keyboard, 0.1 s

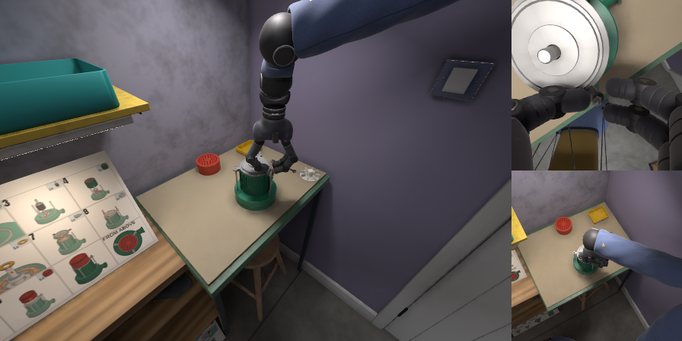R 46 373 508, 0 100 0, 99 0 10, 13, tips 0 -18 158, 15 17 161, -15 17 160. Base. Head -8 36. Camera 536, 0 59 80, 100 0 0

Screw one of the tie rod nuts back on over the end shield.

> a2 f1 q11 x1
